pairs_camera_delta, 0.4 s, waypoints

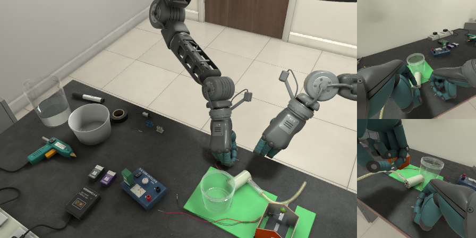R 166 126 916, 40 74 54, -38 67 -64, 0, tips 18 39 106, 19 52 108, 7 44 68, -10 40 60. L 218 76 829, -25 53 81, 57 -60 56, 2, tips 18 -34 106, 18 -59 108, 6 -43 74, -10 -40 66. Base. Camera 740, -7 -71 -70

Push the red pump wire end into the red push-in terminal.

R: position x=+0 y=-1 z=+0 rotation rx=+0.1 ry=+0.0 rz=+0.0 thumb thumb_x=+1 thumb_y=+6 thumb_z=-3 index index_x=+2 index_y=-7 index_z=-4 middle middle_x=+0 middle_y=+0 middle_z=-6 ring ring_x=+0 ring_y=+2 ring_z=-3 | L: position x=+0 y=+0 z=+0 thumb thumb_x=-1 thumb_y=+0 thumb_z=+0 index index_x=+0 index_y=+0 index_z=+0 middle middle_x=+0 middle_y=+0 middle_z=+0 ring ring_x=+0 ring_y=+0 ring_z=-1
